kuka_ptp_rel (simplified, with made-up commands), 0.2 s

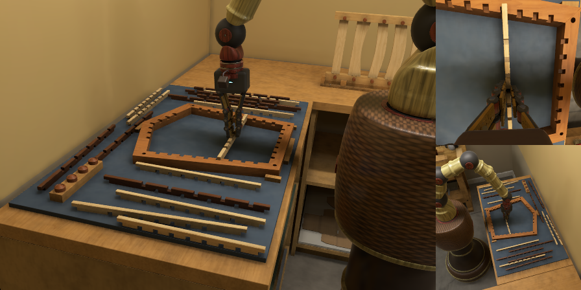R joints 3 21 36 99 -1 29 83, 503 -29 56, -10 0 -100, -99 -7 10, 9. Torso joints 249. Base. Camera 181 1062 537, 29 -86 -42, -94 -34 4

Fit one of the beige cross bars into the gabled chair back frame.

PTP_REL {A1 0.05, A2 0.21, A3 -0.09, A4 -0.27, A5 0.04, A6 0.15, A7 -0.09}
GRIP(0.0)
